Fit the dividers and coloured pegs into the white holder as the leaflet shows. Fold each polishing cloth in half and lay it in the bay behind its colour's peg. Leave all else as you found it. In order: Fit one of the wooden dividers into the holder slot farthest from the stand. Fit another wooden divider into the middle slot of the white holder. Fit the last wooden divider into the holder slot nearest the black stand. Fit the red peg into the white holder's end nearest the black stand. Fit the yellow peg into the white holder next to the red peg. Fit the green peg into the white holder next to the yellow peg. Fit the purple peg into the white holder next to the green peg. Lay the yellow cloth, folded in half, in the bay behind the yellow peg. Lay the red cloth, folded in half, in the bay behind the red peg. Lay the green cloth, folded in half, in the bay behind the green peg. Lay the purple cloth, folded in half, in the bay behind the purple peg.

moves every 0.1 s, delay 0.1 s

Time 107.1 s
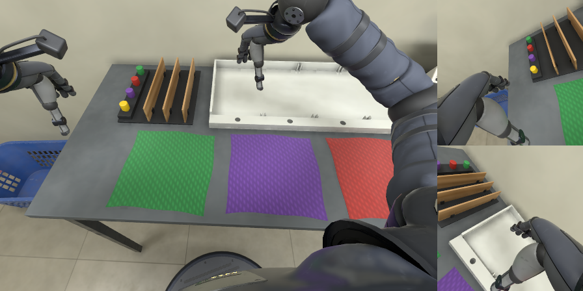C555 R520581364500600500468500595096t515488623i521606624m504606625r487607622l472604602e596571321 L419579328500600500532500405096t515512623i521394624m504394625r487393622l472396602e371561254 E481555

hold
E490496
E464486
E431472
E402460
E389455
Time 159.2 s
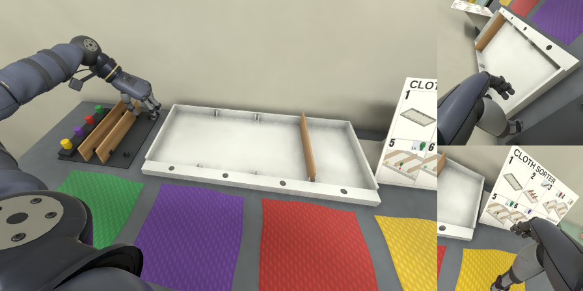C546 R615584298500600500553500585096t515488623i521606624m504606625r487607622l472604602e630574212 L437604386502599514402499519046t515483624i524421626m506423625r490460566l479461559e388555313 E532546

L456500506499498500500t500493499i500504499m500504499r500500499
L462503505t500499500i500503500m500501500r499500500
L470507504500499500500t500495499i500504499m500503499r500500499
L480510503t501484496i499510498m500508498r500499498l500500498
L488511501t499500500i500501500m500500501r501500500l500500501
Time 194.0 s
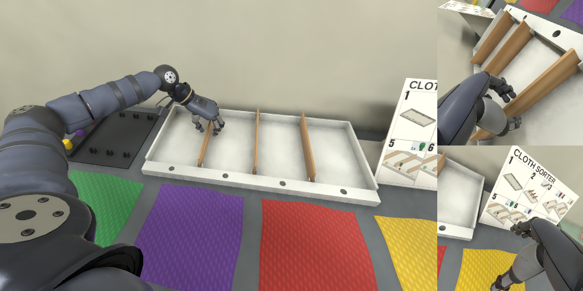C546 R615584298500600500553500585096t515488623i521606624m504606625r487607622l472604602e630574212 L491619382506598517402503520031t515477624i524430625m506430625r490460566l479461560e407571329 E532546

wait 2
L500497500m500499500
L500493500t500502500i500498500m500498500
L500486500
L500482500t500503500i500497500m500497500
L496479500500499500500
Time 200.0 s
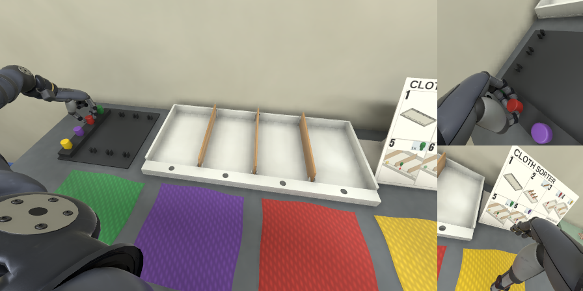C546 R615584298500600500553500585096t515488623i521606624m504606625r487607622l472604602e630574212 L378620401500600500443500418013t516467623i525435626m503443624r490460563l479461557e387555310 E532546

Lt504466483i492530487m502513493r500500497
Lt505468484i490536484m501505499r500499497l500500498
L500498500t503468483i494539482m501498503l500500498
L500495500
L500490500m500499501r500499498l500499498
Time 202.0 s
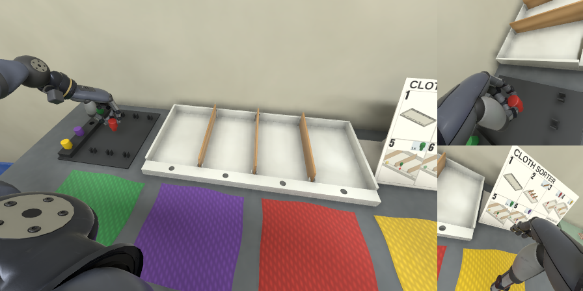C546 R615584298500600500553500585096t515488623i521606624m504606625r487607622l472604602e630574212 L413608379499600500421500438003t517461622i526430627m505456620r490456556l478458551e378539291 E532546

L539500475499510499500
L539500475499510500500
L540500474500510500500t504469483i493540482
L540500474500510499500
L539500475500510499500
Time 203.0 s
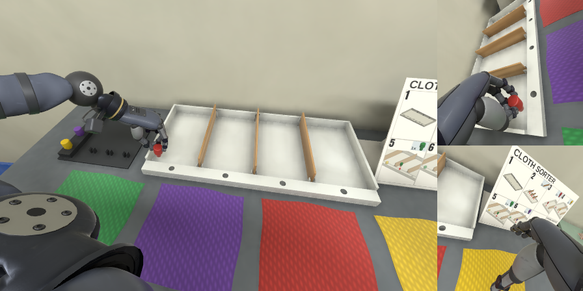C546 R615584298500600500553500585096t515488623i521606624m504606625r487607622l472604602e630574212 L456608351500600500404500472003t517461622i527430627m505455620r490456556l478458551e379538292 E532546

L515507490500504500500
L507509495
L503508498
L501506500
hold
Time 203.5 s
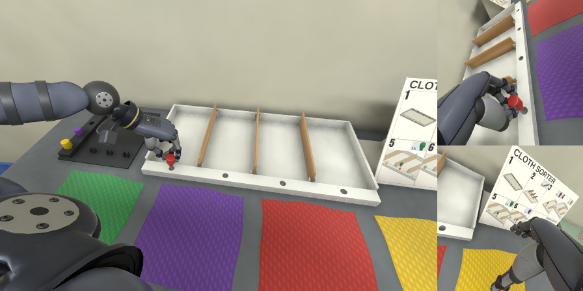C546 R615584298500600500553500585096t515488623i521606624m504606625r487607622l472604602e630574212 L464611346500600500402500478003t517461622i527430627m505455620r490456556l478458551e380540296 E532546

hold
hold
L499500500499500499500
L499501501498500498500
L498501502496500498500t503469483m501493504
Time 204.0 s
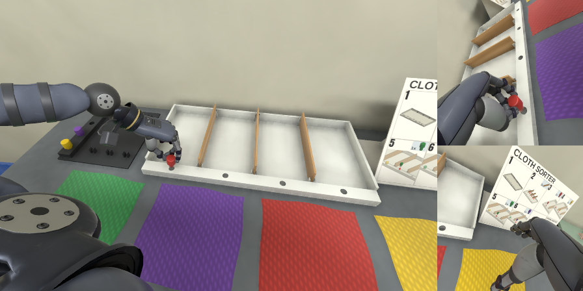C546 R615584298500600500553500585096t515488623i521606624m504606625r487607622l472604602e630574212 L463612346500600499402500478003t517461622i527430627m505455620r490456556l478458551e380540297 E532546

L497501502494500497500
L497502502494500496500
L498502502494500496500
L498501502494500496500
L497501502494500496500
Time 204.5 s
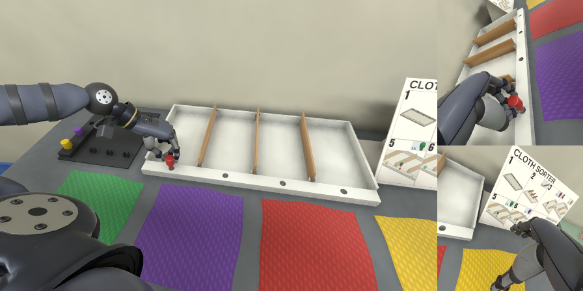C546 R615584298500600500553500585096t515488623i521606624m504606625r487607622l472604602e630574212 L462613347506599489403504478003t516461622i527430627m505455620r490456556l478458551e380542298 E532546

L498502502495500497500
L499501501497500498500
hold
hold
hold
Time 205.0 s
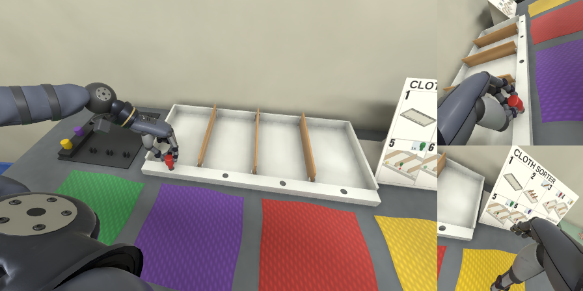C546 R615584298500600500553500585096t515488623i521606624m504606625r487607622l472604602e630574212 L462614347511598482403507477003t516461622i527430627m505455620r490456556l478458551e381544299 E532546

L500501500
L500502501
L500503501
L500504500
L500504500
L500504500
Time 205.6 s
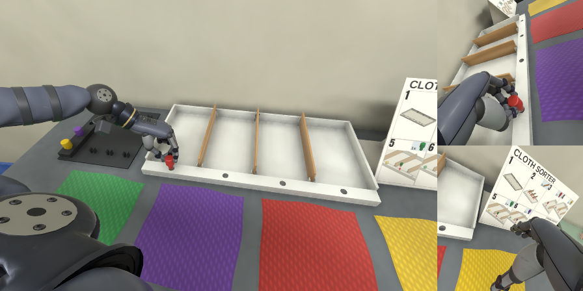C546 R615584298500600500553500585096t515488623i521606624m504606625r487607622l472604602e630574212 L462615347511598482403507477003t516461622i527430627m505455620r490456556l478458551e381544299 E532546

L500504500
L500504500
L499504500
L499505500
L500505499
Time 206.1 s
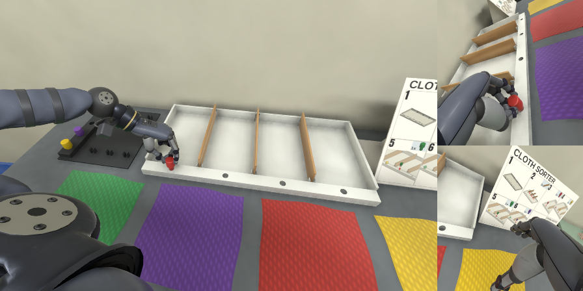C546 R615584298500600500553500585096t515488623i521606624m504606625r487607622l472604602e630574212 L462617348511598482403507477003t516460622i527430627m505455620r490456556l478458551e381545300 E532546

L500505499
hold
hold
hold
L499503499
L499504499
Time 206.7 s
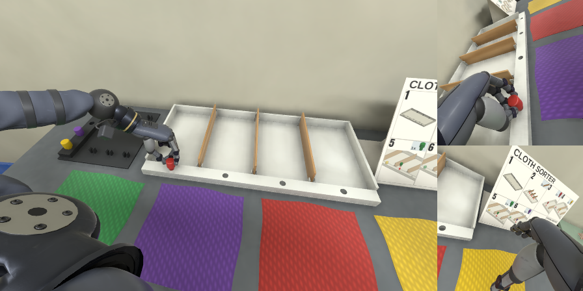C546 R615584298500600500553500585096t515488623i521606624m504606625r487607622l472604602e630574212 L462618348512598483403507477003t516460622i527430627m505455620r490456556l478458551e381545300 E532546

L500506499
L500506499
L500506499
L500506499
L500506499
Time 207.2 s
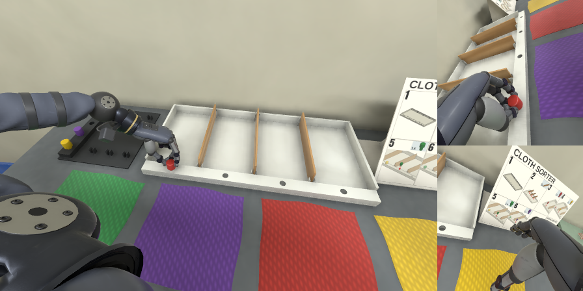C546 R615584298500600500553500585096t515488623i521606624m504606625r487607622l472604602e630574212 L462620348512598483403507477003t516460622i527430627m505455620r490456556l478458551e381546301 E532546

L500506499
L500506499
L500507499
Lt503470484
hold
hold
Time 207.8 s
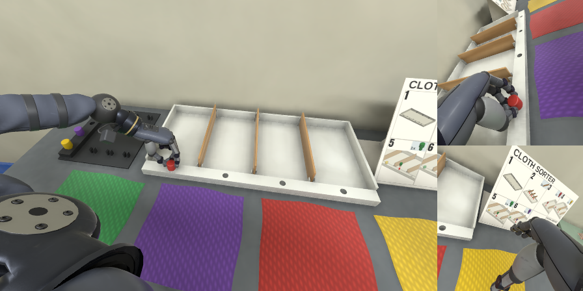C546 R615584299500600500553500585096t515488623i521606624m504606625r487607622l472604602e630574213 L462621348512598483403508477003t516461622i527430627m505455620r490456556l478458551e382546302 E532546

L500508499
L500509499
L499510499
L500511499t504467481i493532488m499507495
L500512499
L500513499
Li487528489m499505496
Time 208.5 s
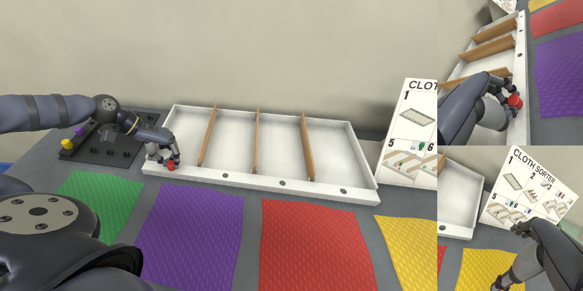C546 R615584299500600500553500585096t515488623i521606624m504606625r487607622l472604602e630574213 L462621349512598483403508477001t516460621i534432626m506456619r490456556l478458551e382546302 E532546

L500511497
hold
hold
L500509498
L500507498
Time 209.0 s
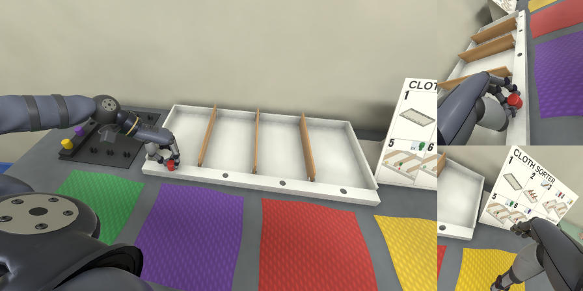C546 R615584299500600500553500585096t515488623i521606624m504606625r487607622l472604602e630574213 L462622348513598483403508477000t515458620i533431626m506455618r490456556l478458551e382546302 E532546

L501505498
L501502498
L501500498
L501498499
L501496499
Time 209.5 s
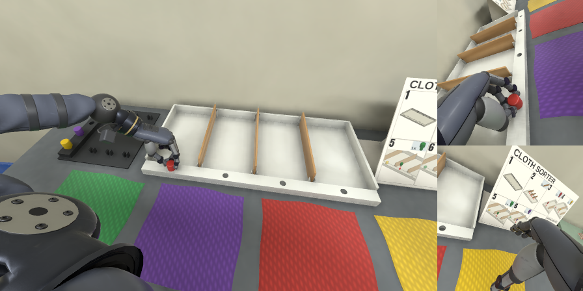C546 R615584298500600500553500585096t515488623i521606624m504606625r487607622l472604602e630574212 L462621347512598482403507477000t515459621i533431626m506455618r490456556l478458551e382546301 E532546

L500495499t505469483i487531490m499507497
Lt505468483m499508497
Lt506467481i487533488m499509496
L501498500t505465480i488536487m499509495
Lt505464479m499510495
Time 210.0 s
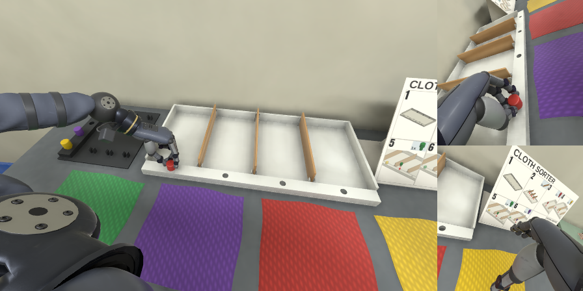C546 R615584298500600500553500585096t515488623i521606624m504606625r487607622l472604602e630574212 L461620347511598482403507477000t515459622i531430628m505457619r490456556l478458551e381545301 E532546

hold
L500500500
L500501500
L500502500
L500504500
hold
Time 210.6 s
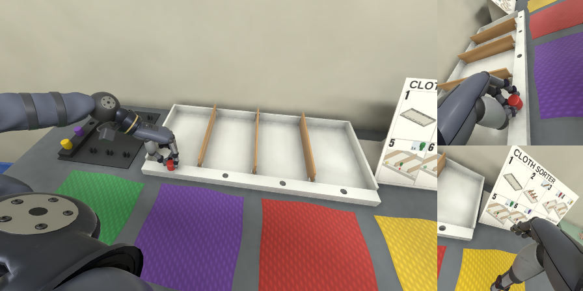C546 R615584298500600500553500585096t515488623i521606624m504606625r487607622l472604602e630574212 L462620348511598482403507477000t515459622i531431628m505458620r490456556l478458551e381546301 E532546

L500505499
hold
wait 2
Lt502480491i493518496m500505497
Lt501500500i500501500m500501500
Lt500502500i500499500m500498500
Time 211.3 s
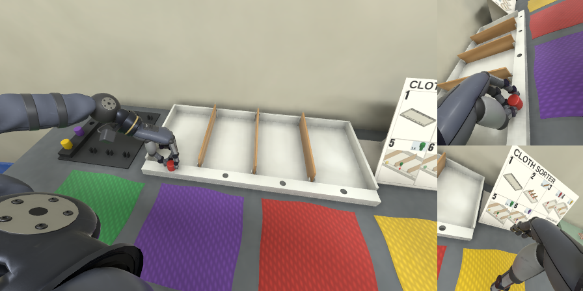C546 R615584298500600500553500585096t515488623i521606624m504606625r487607622l472604602e630574212 L462621348512598483403507477000t515459622i531430628m505458620r490456556l478458551e382546301 E532546

Lt500503500i500498499m500497500
Lt499503499i499497499m500495500
Lt499507501i498496499m500484503r500501502l500501501
Lt499517502i496493498m501470505r500502506l500500503
L500500500t499519502i494493498m502463504r500501504l500501503
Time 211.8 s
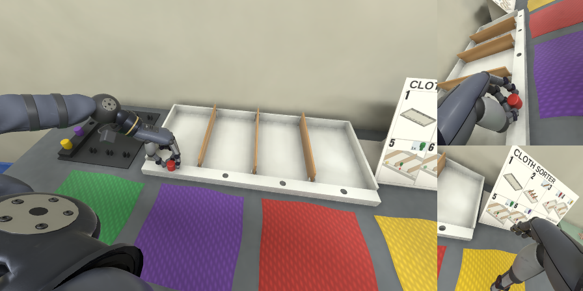C546 R615584298500600500553500585096t515488623i521606624m504606625r487607622l472604602e630574212 L462621347511598482403507477013t515466623i531425627m505449621r490457557l478459551e382546301 E532546

Li495497499m502465502r500502506l501502506
Lm501486500r500501504
Lt500503500i498502500m500502501r500501504l501500503
Lm499509501l500500502
Lr500500502
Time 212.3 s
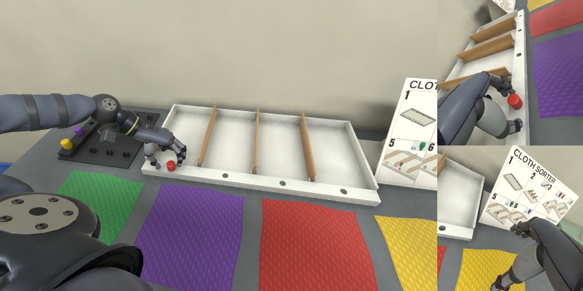C546 R615584298500600500553500585096t515488623i521606624m504606625r487607622l472604602e630574212 L462621347511598482403507477048t515483624i524422626m507418625r490459564l478460558e382546301 E532546

Lm500503500
Li500501500l501500501
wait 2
L500497500
L500494500
L500489500
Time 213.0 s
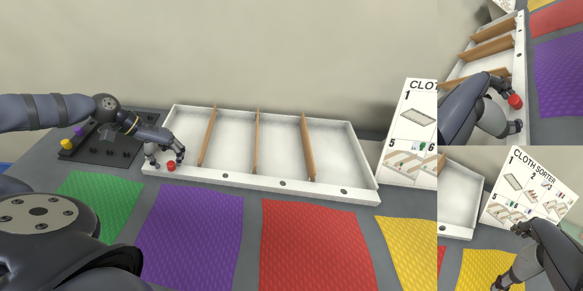C546 R615584298500600500553500585096t515488623i521606624m504606625r487607622l472604602e630574212 L462621347511598482403507477046t515483624i524423625m506422625r490459566l479460559e382546301 E532546

L500484500
L498480500
L493480501500499500500
L485483503500497501500
L477488506501495502500
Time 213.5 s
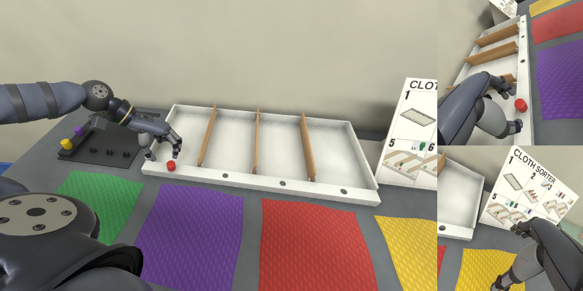C546 R615584298500600500553500585096t515488623i521606624m504606625r487607622l472604602e630574212 L459611348511598483403507476046t515483624i524423625m506422625r490459566l479460559e380543298 E532546

L468493508501494502500
L460497509502493502500i500501500
L456499510502492502500m500501500
L455499510502492502500
L454500511502492503500
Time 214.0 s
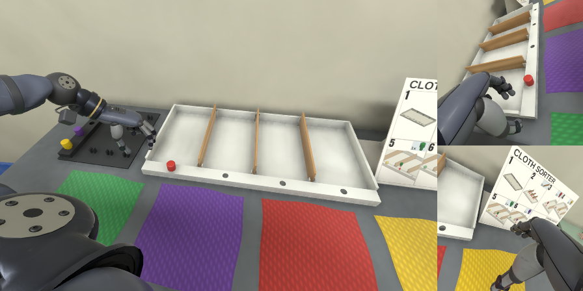C546 R615584298500600500553500585096t515488623i521606624m504606625r487607622l472604602e630574212 L440609353510599487407504464045t515483624i524424625m506423625r490459566l479460559e378537288 E532546

L454500511502491503500i500499500
L455499511502491503500
L455499510502492503500i499500500
L455500510502492503500i500501500
L455500511503492502500
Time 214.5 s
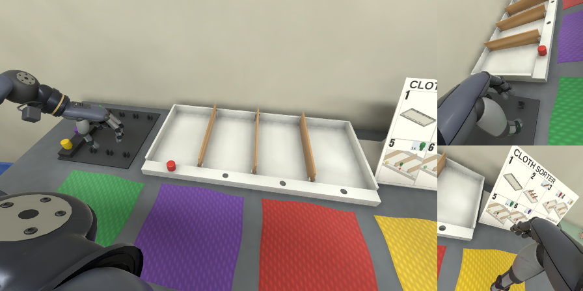C546 R615584298500600500553500585096t515488623i521606624m504606625r487607622l472604602e630574212 L414608359507599492414502450045t515483624i523423625m506423625r490459566l479460559e376535281 E532546

L455500511502492503500
L455500510502491503500e500499500
L455500511502491503500e499504499
L455500510502492503500e497513500
L459501510502493503500t500499500e498512502
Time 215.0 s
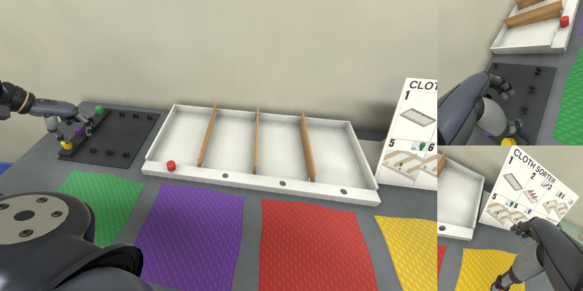C546 R615584298500600500553500585096t515488623i521606624m504606625r487607622l472604602e630574212 L390608365503600497423500436044t515483624i524424625m506423625r490459566l479460559e376536279 E532546

L463503509502493502500e500506505
L471507507502494502500e500506505
L480510505501496502500
L490515503
L496518501e499512503
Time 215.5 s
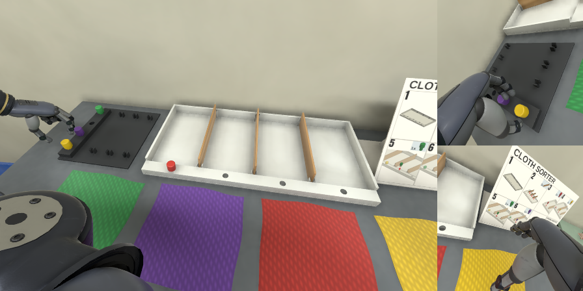C546 R615584298500600500553500585096t515488623i521606624m504606625r487607622l472604602e630574212 L374612369500600500430500429044t515483624i524424625m506423625r490459566l479460559e375541282 E532546

L499517500e499511500
L500514500
L500510499
L500506500
L500503500
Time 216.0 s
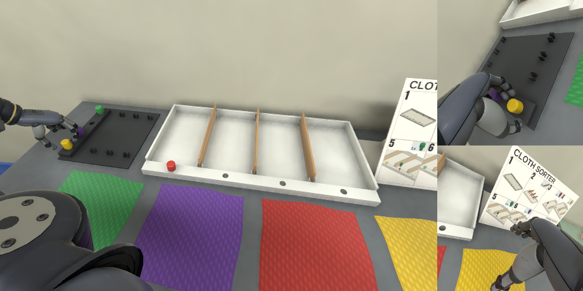C546 R615584298500600500553500585096t515488623i521606624m504606625r487607622l472604602e630574212 L373620369500600500430500429044t515483624i524424625m506423625r490459566l479460559e375546283 E532546

hold
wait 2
L501500499t501497500i500502500m500501500
L502500499t501486498i499507499m500506499r500500498l500500498
Lt500493500i500508500m500507500r500501500l500501500
Lt500491500i500510500m500511500
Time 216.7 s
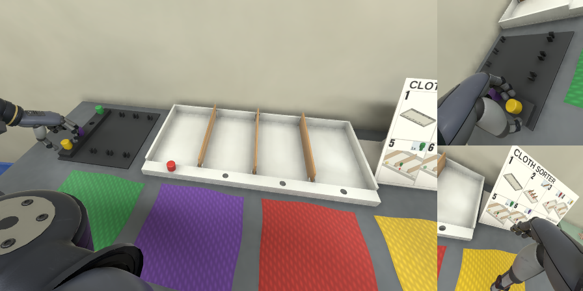C546 R615584298500600500553500585096t515488623i521606624m504606625r487607622l472604602e630574212 L373620369500600500430500429038t515479624i524426625m506425625r490459566l479460559e375546283 E532546

Lt500493499i500504499m500504499r500501500
Lt502475492i498513496m499512496r500500498l500499498
Lt500499500i500502500m500503500r500499500l500499500
Lt501490497i499508498m500507498r500499499l500499499
Lt503475490i498516495m500514495r500499498l500500498
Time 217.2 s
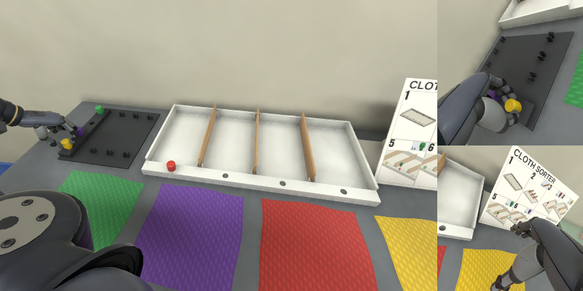C546 R615584298500600500553500585096t515488623i521606624m504606625r487607622l472604602e630574212 L373620369500600500430500429018t515468623i523435625m506434624r490460564l479461558e375546283 E532546

Lt505464482i497520492m499518491r500500497
Lt504468485i498517494m499515493r500500497l501499498
Lt503470487m499515494r500500497l501499498
Lt503474489i498515495m500514494l501499498
Lt502477491i498513496m500512495r500500497l500500498
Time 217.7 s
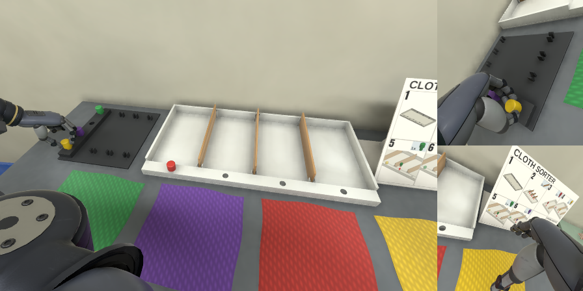C546 R615584298500600500553500585096t515488623i521606624m504606625r487607622l472604602e630574212 L373620369500600500430500429016t515467623i524437625m506435624r490459561l479460556e375546283 E532546

Lt502483494i498510497m500509497l500500498
L500498499t501486496i499508498m499508498r500499497l500500498
L500495499t501489497i499507498m499506498l500499498
L500491500t501490497i499506498
L500487500t501491498i499505499m500505498r499499498l500499499
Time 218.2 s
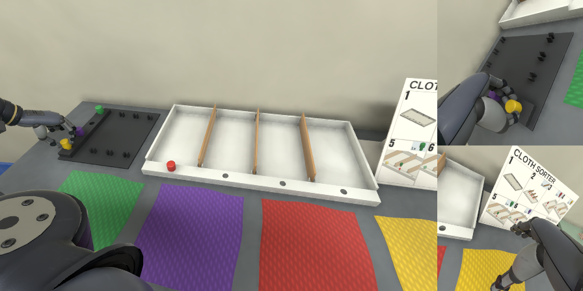C546 R615584298500600500553500585096t515488623i521606624m504606625r487607622l472604602e630574212 L373620368500600500430500429017t515469624i524437625m506436625r490459558l479459552e375545283 E532546

L501484500
L501482500t501489497
L501479500r500499499
L502477499i499507498m500506498
L510480497500501500500i499506498
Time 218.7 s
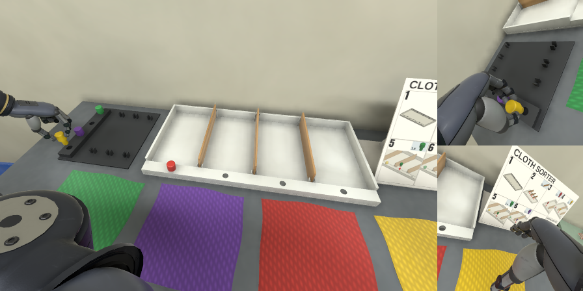C546 R615584298500600500553500585096t515488623i521606624m504606625r487607622l472604602e630574212 L374611369500600500430500429018t515469624i524437625m506436625r490458556l478458551e375543281 E532546

L520485495500502500500
L531491493500504500500t501490498i499505499m500505499
L539496492500505499500
L543499490500505499500
L545499490500506500500t501492498
